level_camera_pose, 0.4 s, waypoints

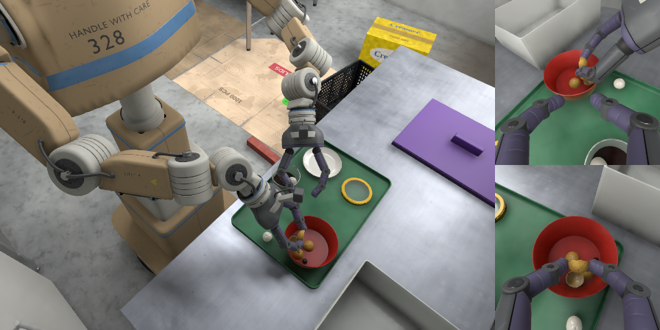R 118 664 282, 62 75 -21, -27 -4 -96, 20, tips 0 -17 146, 0 19 146. L 131 634 372, 4 57 -82, -99 11 3, 30, tips 0 23 146, 0 -23 146. Base. Camera 734, 1 82 57, 100 -1 0
R530666321562575479473496404020t500500500i500500500 L533658343504557418401511503030t500500500i500500500 B500500500

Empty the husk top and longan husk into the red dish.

R530669320563574478473495404005t500509497i500487496
